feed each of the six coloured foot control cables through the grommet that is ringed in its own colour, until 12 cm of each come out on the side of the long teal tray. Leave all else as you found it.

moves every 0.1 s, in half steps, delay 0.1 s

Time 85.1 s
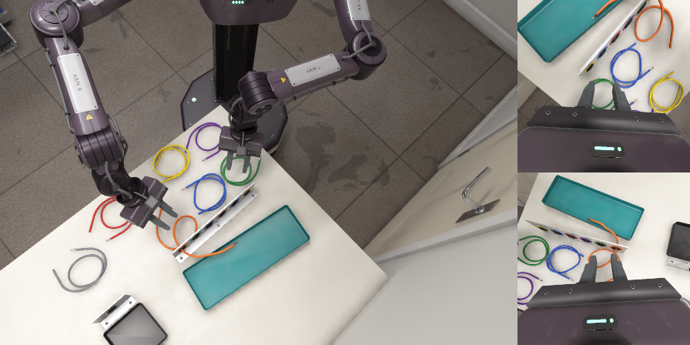C570 R469754303552583478461500408026e408682391 L510760342491591459403501523036e589691394

R542512573502466500500 L552472563487530505503e602464540
R544512572502464500500 L550472561487530507500e603490550
R544514572500464502500 L551474559486530509504e606500565
R542514573500466502500 L555476558486530509500
R542508571500466500497 L553474556486530509504
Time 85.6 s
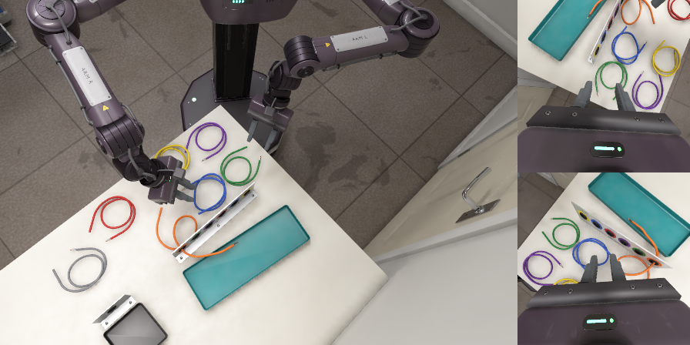C570 R480758323556583496493500400023e407681392 L524752358473583452413500549043e618687411

R542512573500466500500 L553480556486530509500
R542512573500466500495 L552482554488530511504
R540514573500466502500 L552484554488530513500
R540514573500466502500 L554482554488532513505
R540514571500466502500e523492481 L554482554488532513500
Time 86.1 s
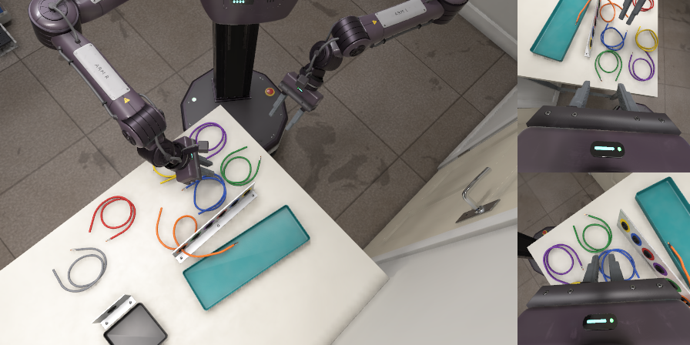C570 R492761343553584514526499403018e409681390 L539747373451573453430500572056e640691446

R539516569500466500500e526492480 L554484554488530513504
R541528567500468500500 L554484554491530514500
R538544562500474502500 L550484553493528514500
R530560543500484500500 L531488532494518509500
R521566522
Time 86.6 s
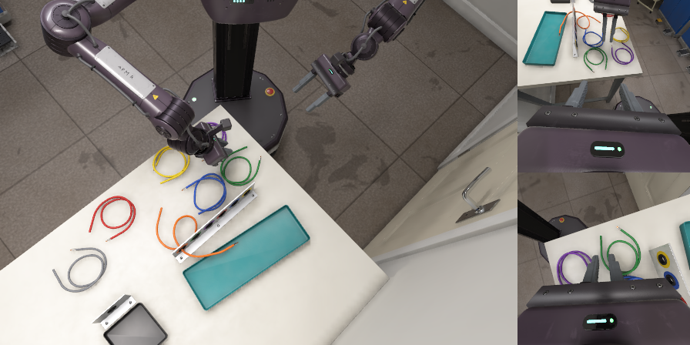C570 R503770360546584528552500414018e416683385 L553743388431562462452501588060e642689477

R510544508
R500514502500500500500
hold
hold
hold
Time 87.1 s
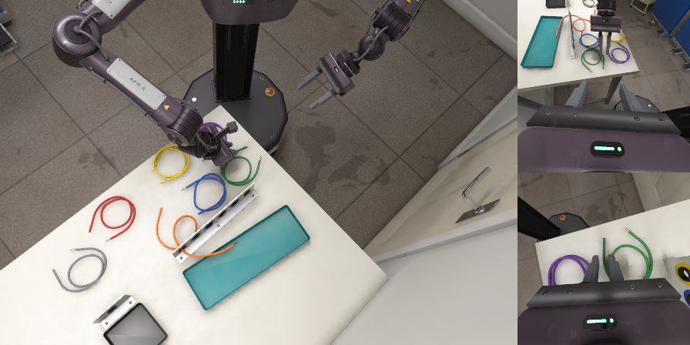C570 R505778362546584529553500415018e418686384 L553743388430561463453500588060e642689477

hold
R498498500 L498500498
R498498498 L496502499
hold
hold
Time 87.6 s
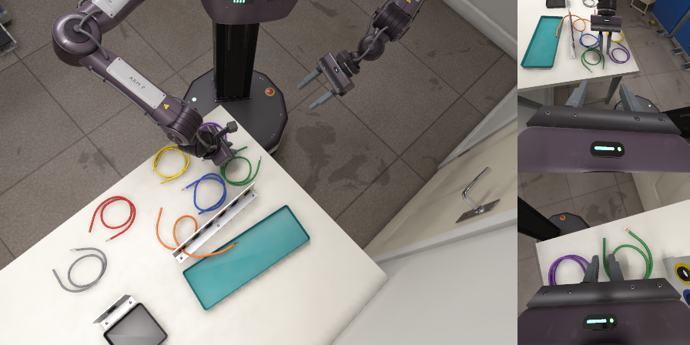C570 R505778361546584529553500415018e418686384 L553743387430561463453500588060e642689477

hold
R525520519
R546538533500498500500
R534538526
R510526510
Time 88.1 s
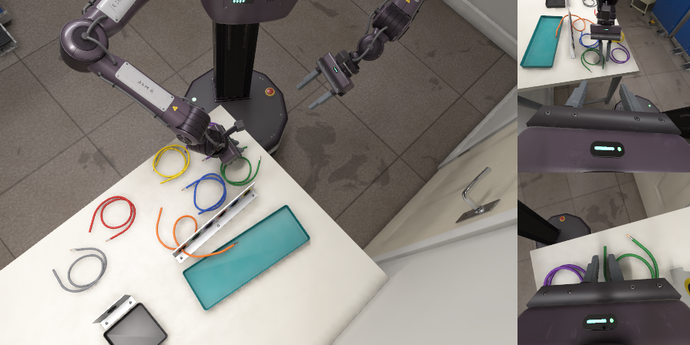C570 R511783366546584529554500416018e421688382 L553743387430561463453500588060e642689477

R490514508500492498500
R480502512500484498500
R476498513500482500500
R476500511500480500500
R474500493500478500500
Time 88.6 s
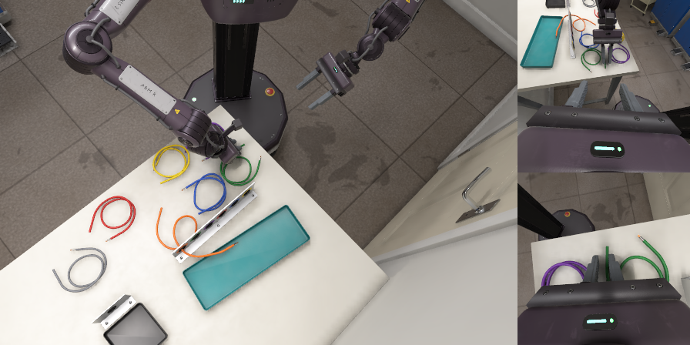C570 R507786368542584535564500423018e422689381 L553743387430561463453500588060e642689477

R470500474500474500500
R464500465500472500500
R466500466500474500500
R477498480500484502500
hold
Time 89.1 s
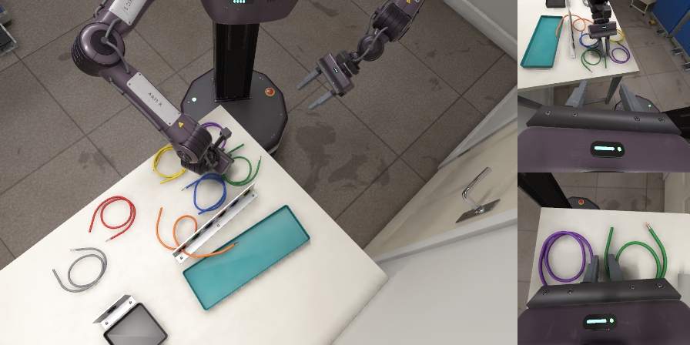C570 R499786360533584544580500439018e431685377 L553743387430561463453500588060e642689477

hold
R499500504500500500482 L498498502
hold
hold
hold
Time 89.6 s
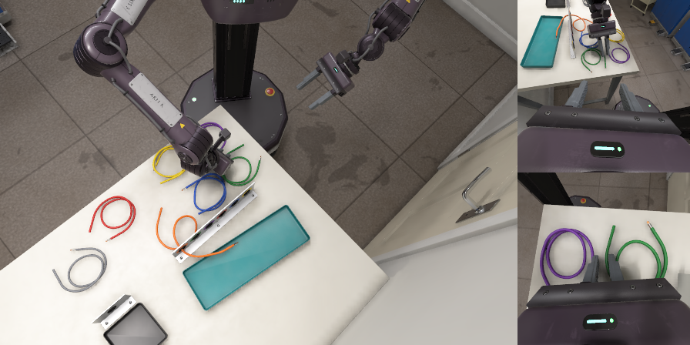C570 R499786360533584544580500440018e431685377 L553743387430561463453500588060e642689477

hold
L498498502
hold
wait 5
R501466504500510498500
R503430505500520498500
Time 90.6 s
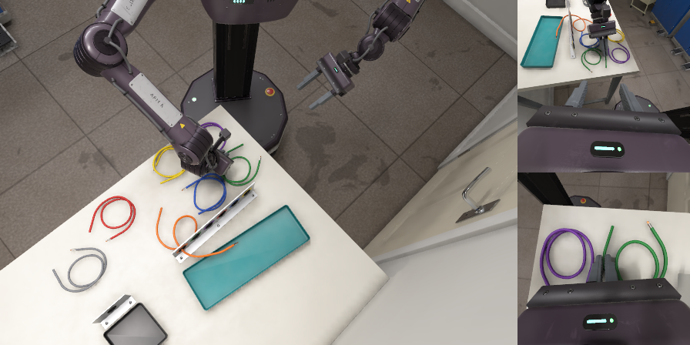C570 R499786361533584544579500439004e428684378 L553743387430561463453500588060e642689477

R508408510500524500500
R514398517502526500500
R519394521502528498500
R516394519502530498500
R510396510502532498500e458476535
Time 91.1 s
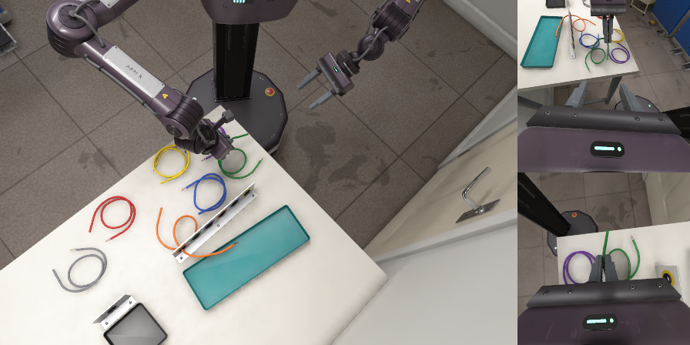C570 R503759364544583534561499421004e413676388 L553743387430561463453500588060e642689477

R497402497502532498500e463474537
R476422472502534498500
R454448446502534498500
R438472429502532498500
R428490421502530498500
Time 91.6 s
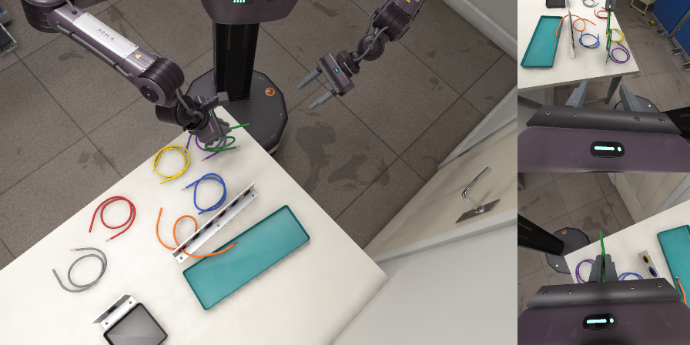C570 R497738356554582519533500406004e403673397 L553743387430561463453500588060e642689477

R425496418500530498500
R425496418500530500500
R426496420500530500500
R426496420500530500500
R426496420498530498500
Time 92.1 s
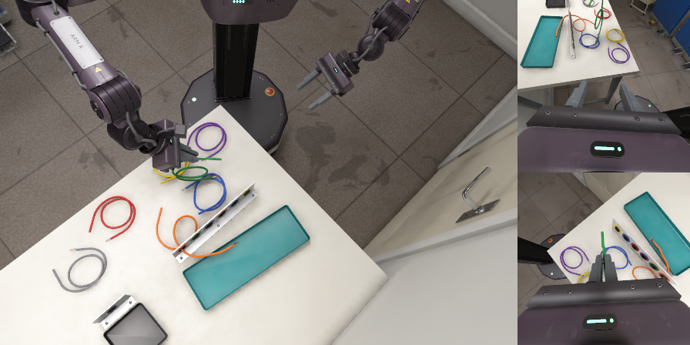C570 R478737335558581505508500400004e401675399 L553743387430561463453500588060e642689477

R428496419498528498500
R427496417500528500500
R430498419500530500500
R438514429498534498500
R453532444498536498500
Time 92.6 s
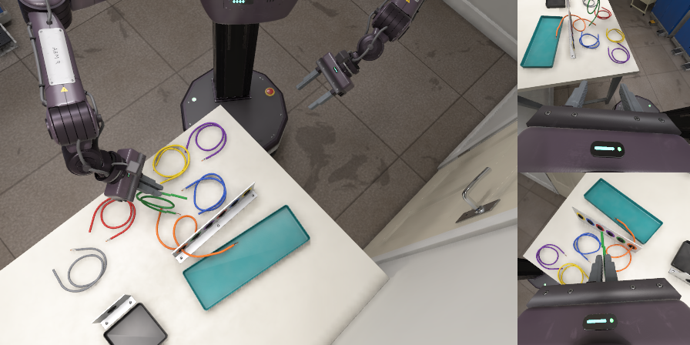C570 R458737312559580489480501402004e404675396 L553743387430561463453500588060e642689477

R484558473498534500500e484526510
R514578499498532498500
R530586516498530498500
R536584523498526498500
R538582525498524498500
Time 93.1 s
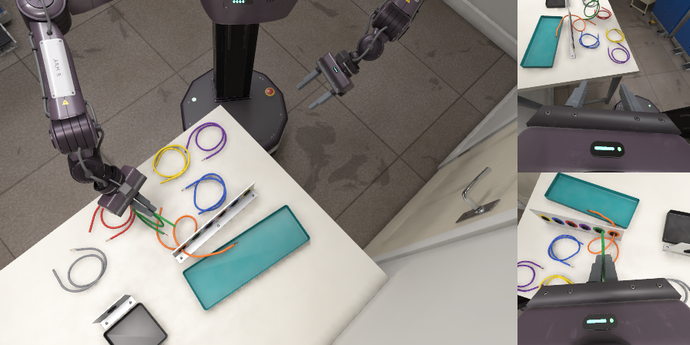C570 R455754306553580470451500413004e400683399 L553743387430561463453500588060e642689477

R538576525498520498500
R536566525498512498500
R532550524
R520528516
R508508507500500500500
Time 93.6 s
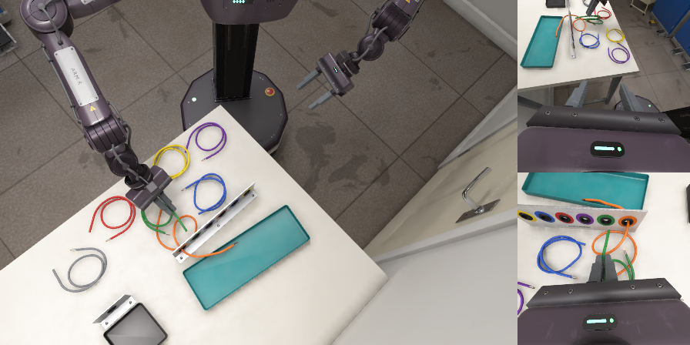C570 R465774312549579462439500421004e398692401 L553743387430561463453500588060e642689477

hold
hold
hold
hold
R502496502
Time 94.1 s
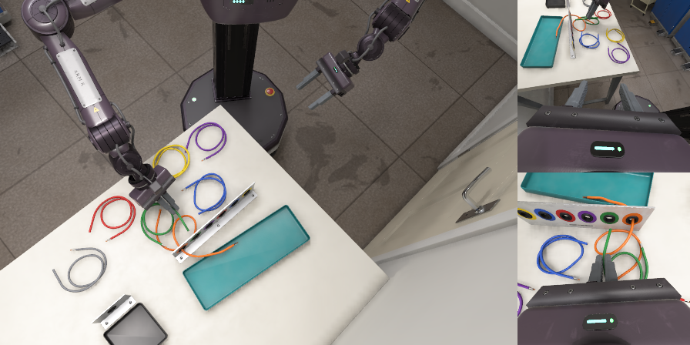C570 R465775312549579462439500421004e398692401 L553743387430561463453500588060e642689477

hold
hold
hold
R507498496500494500500
R514496489500488500500
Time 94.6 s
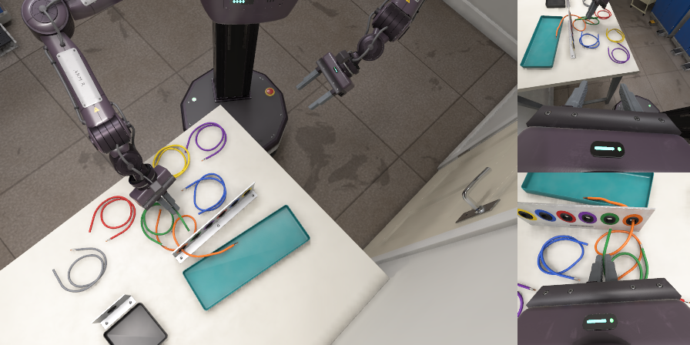C570 R466774311549579463440500420004e399691400 L553743387430561463453500588060e642689477

R515496485500490500500
R517498484
R517498484
R515498485
R509498492
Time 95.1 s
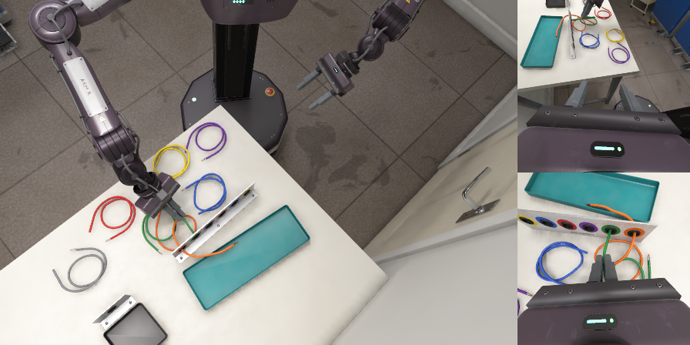C570 R470774307551579465444500417004e403692396 L553743387430561463453500588060e642689477

hold
hold
hold
R513500483500510502500
R526504466503520503500
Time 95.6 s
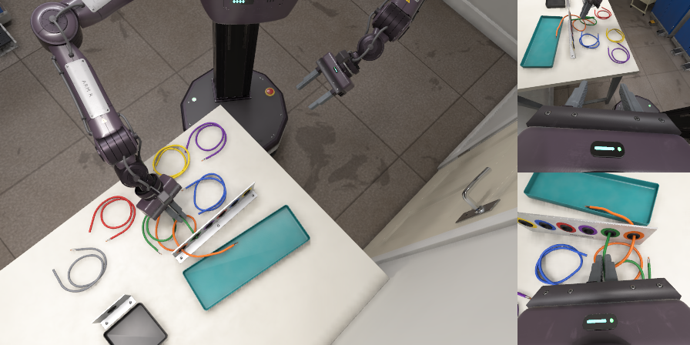C570 R472774305549579464441500419004e405692393 L553743387430561463453500588060e642689477

R533506462503522503500
R529504465503522503526
R516502480501514504500
R505498495
hold
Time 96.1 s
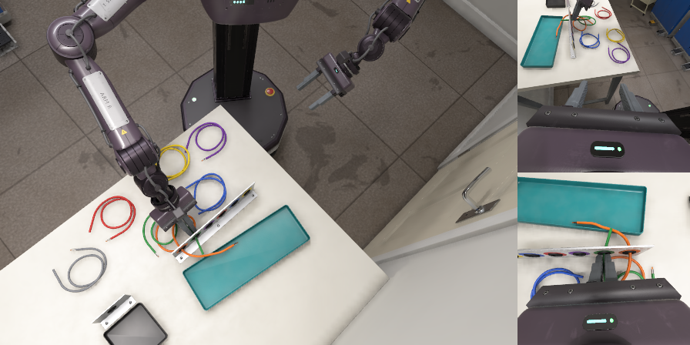C570 R478776297542581459430500428004e412693387 L553743387430561463453500588060e642689477

hold
hold
R498494502500500500504
R497474503505504503500
R496450499508506509500
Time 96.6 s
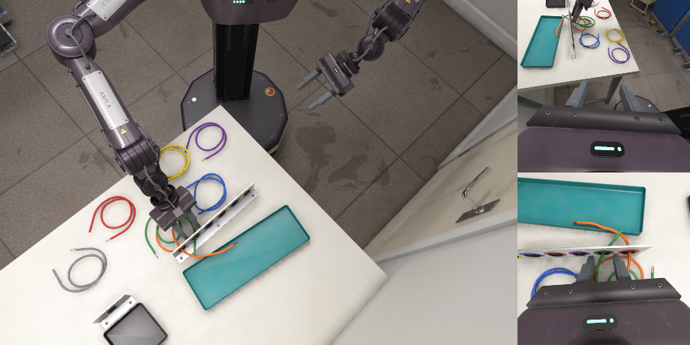C570 R477775297541582459430500429034e412693387 L553743387430561463453500588060e642689477

R500442490508506509500e527462482
R505450483508504507500
R505470487
R501490496
hold
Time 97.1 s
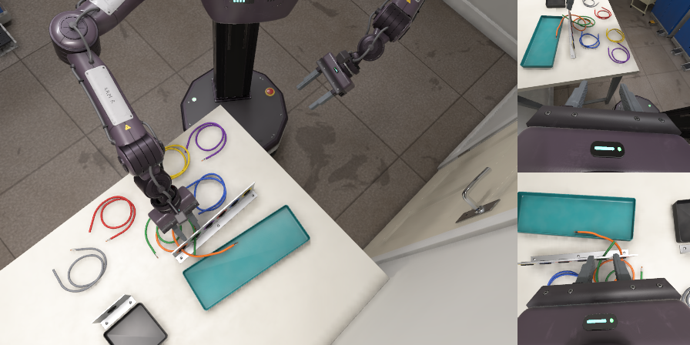C570 R478764294535586463427500431034e417686384 L553743387430561463453500588060e642689477

hold
hold
hold
R505500493504508511497
R511502483509514523492
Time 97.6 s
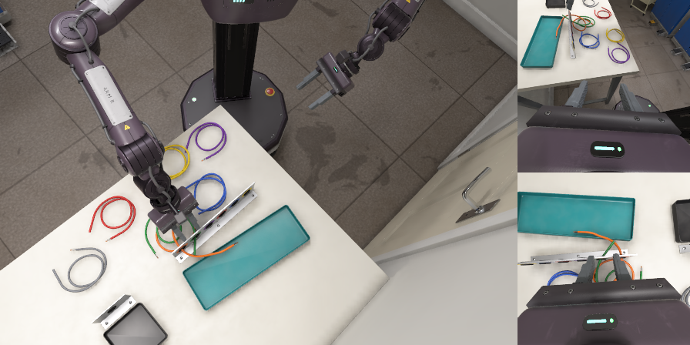C570 R478764294534586463427500432034e417686384 L553743387430561463453500588060e642689477

R514500481509518525500
R513500483511518524493
R507510486510514520500
R504520489510510516500
R499528494508506510500
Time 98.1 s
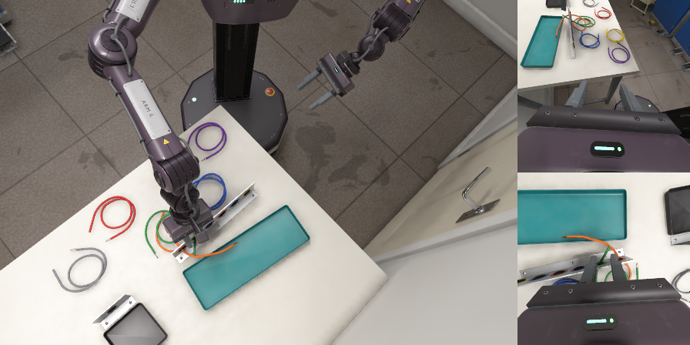C570 R481766289510595469419490443025e437683375 L553743387430561463453500588060e642689477

R499530496505502505500
R497530497505500503500
R497532497505500505500
R497532497505500505500
R500530500505500503500
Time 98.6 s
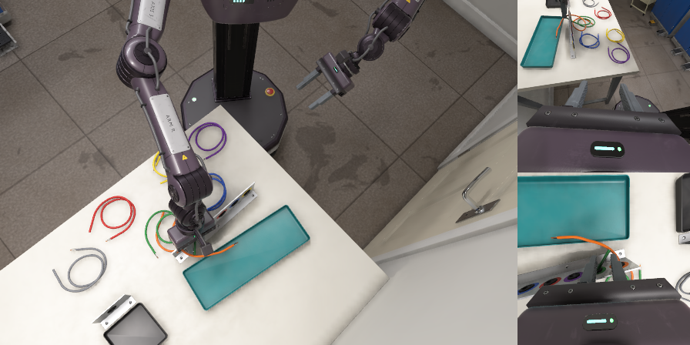C570 R481775287504597475418489443025e452688373 L553743387430561463453500588060e642689477

R512516508502500502500
R520504518
R514498517
hold
hold
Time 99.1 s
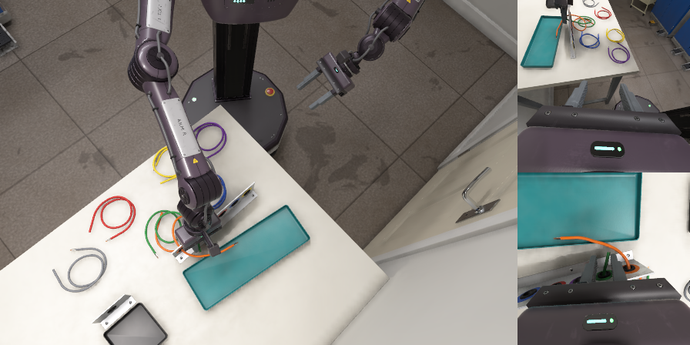C570 R484778288503597477418489443025e457691373 L553743387430561463453500588060e642689477

R499500504500500500475
hold
R497498505
hold
hold
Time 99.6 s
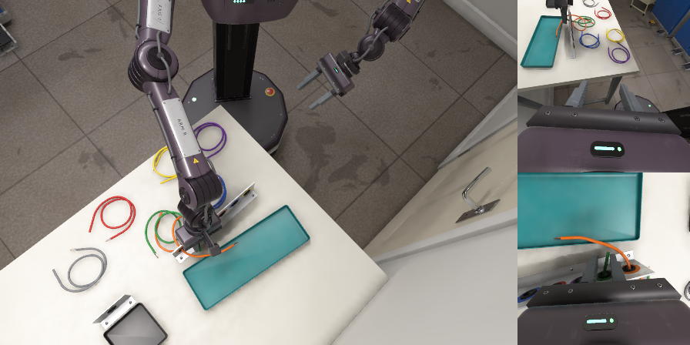C570 R484778288503597477418489443015e457691373 L553743387430561463453500588060e642689477

hold
hold
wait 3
R497498507
R495498507
hold
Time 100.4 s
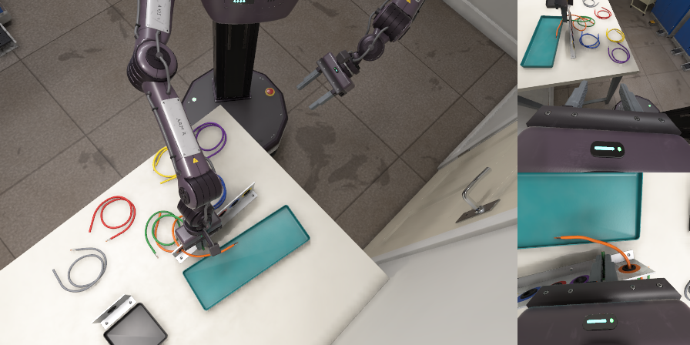C570 R484778289503597477418489443004e456691373 L553743387430561463453500588060e642689477

hold
hold
R514476491493494497500
R530456479487486497500
R538462478482480494500
R546476476476474491500
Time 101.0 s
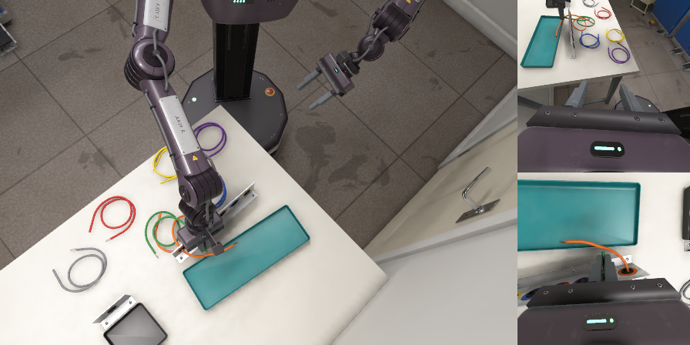C570 R487774286505596473421487440004e456689373 L553743387430561463453500588060e642689477

R544484476476472491500
R543490479477472488500
R543492481477472487500
R543490481477472487500
R543490481479472486500
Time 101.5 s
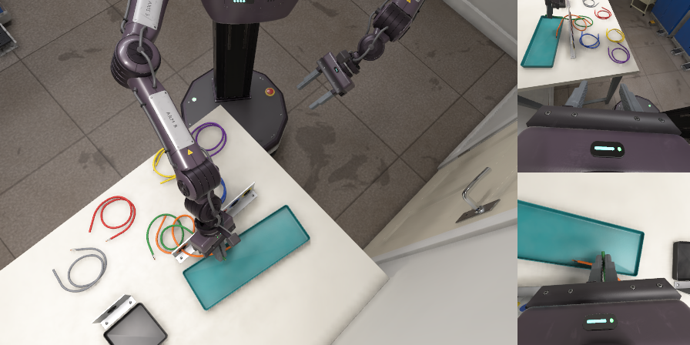C570 R500770279523587456437479425004e448689373 L553743387430561463453500588060e642689477

R543490481479472486500
R541490481481472486500
R541488483480470484500
R544490485482470483500
R538490488485472485500
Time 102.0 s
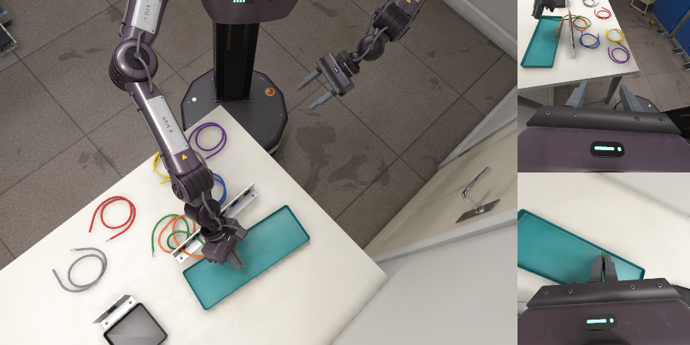C570 R512768273547573450456470415004e447693373 L553743387430561463453500588060e642689477

R523492493490484490500
hold
hold
hold
hold
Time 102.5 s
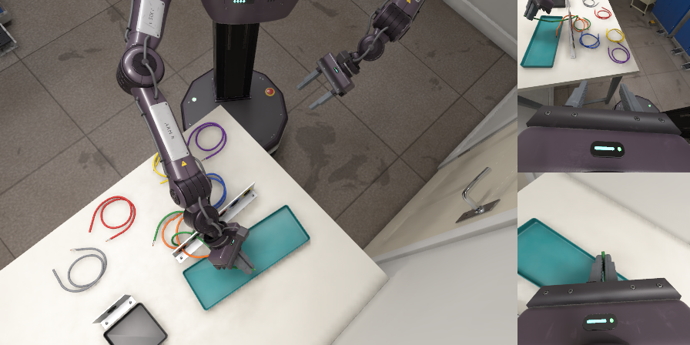C570 R518766271558565451464467413004e449697373 L553743387430561463453500588060e642689477

hold
hold
hold
R499498504500498500522
hold
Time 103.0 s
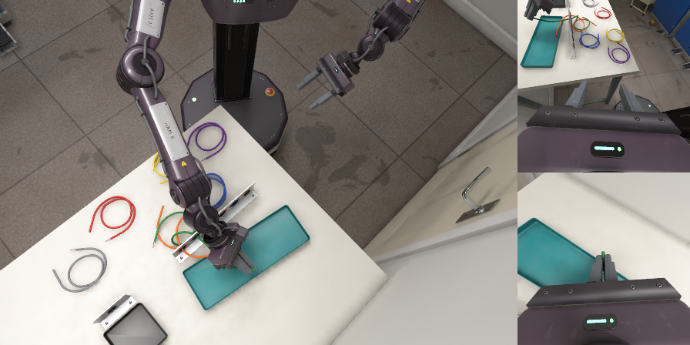C570 R518767271558565452465467412004e450697373 L553743387430561463453500588060e642689477

hold
hold
hold
hold
hold
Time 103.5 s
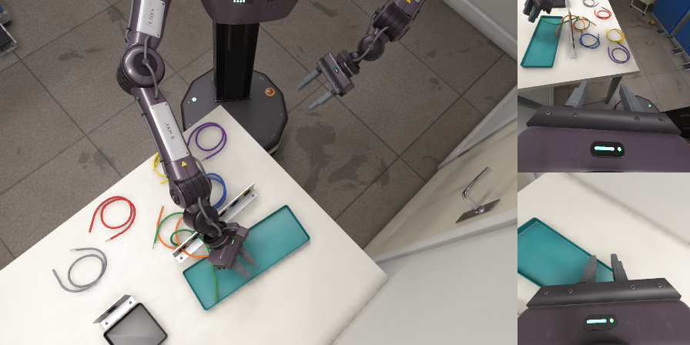C570 R518767271558565452465467412026e450697373 L553743387430561463453500588060e642689477

hold
R493492506505506497500
R486480511515518493500
R483470514523524491500
R483468516526524488500
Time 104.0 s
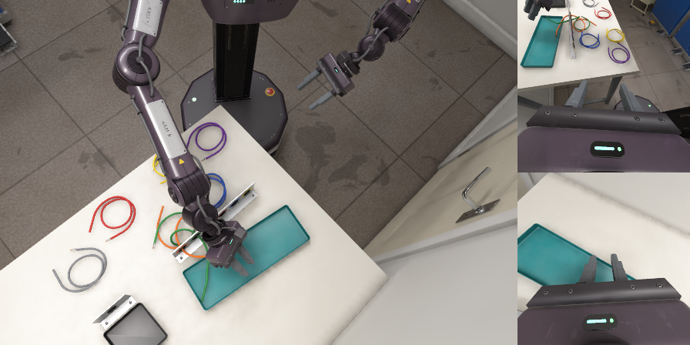C570 R516763273556568452454478414026e446694374 L553743387430561463453500588060e642689477

R479472519524526489500
R478478523520530490500
R475482528516532490500
R473490534513534493500
R471496537509536496497
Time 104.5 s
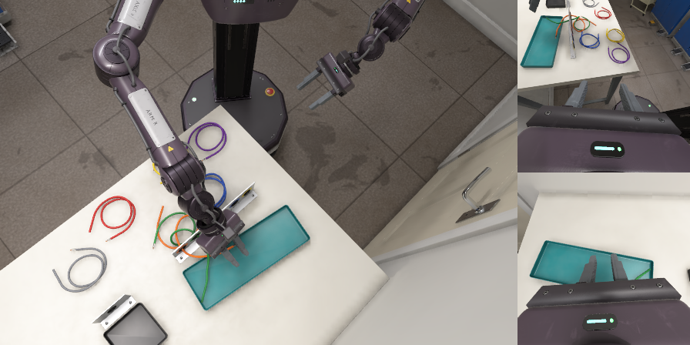C570 R510758279548572450430498429026e435691376 L553743387430561463453500588060e642689477

R470502541506536499500
R468506544504536501500
R468506544502536502500
R466508544502536502500
R466510544504538501500
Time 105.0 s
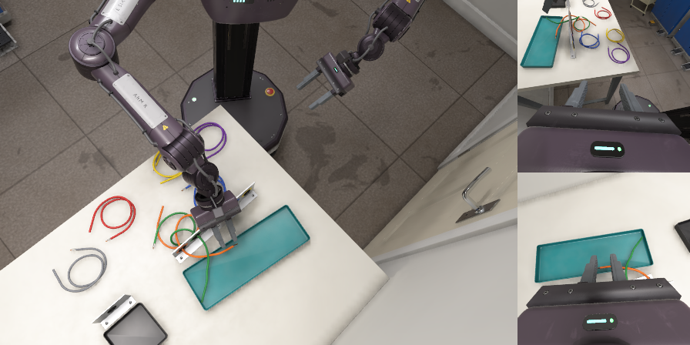C570 R501760290529574439410500457023e424692380 L553743387430561463453500588060e642689477

R468508544504538501500
R469508545504536501500
R467510546504536501497
R467510546504538501497
R467508546504538501500e517502494
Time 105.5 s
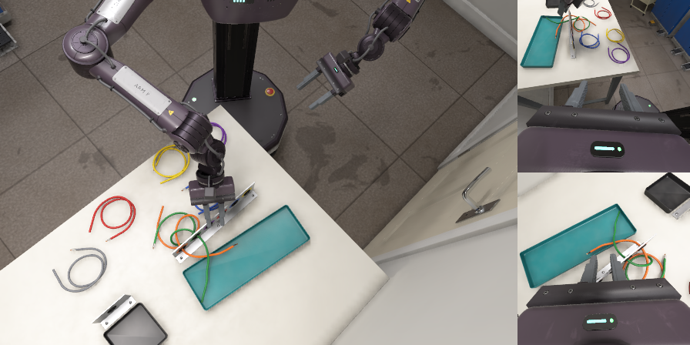C570 R492762302506576436400500492023e422693381 L553743387430561463453500588060e642689477

R469508547504538501500e520500490
R469508547504538501500
R469508547504538501500
R470508549504538499500e528490486
R468510550504538499500e531470483
